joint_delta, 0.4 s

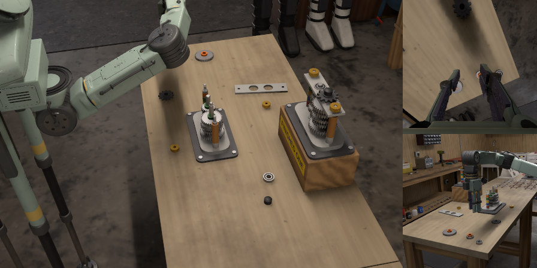R joints -2 110 -86 83 110 -97 28, 617 398 136, -1 0 -100, -86 52 0, 42. Torso joints 606. Base. Camera 459 -1108 1054, 11 73 -68, 98 -19 -4

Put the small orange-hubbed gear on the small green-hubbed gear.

R400444449429445542512500 B500500500
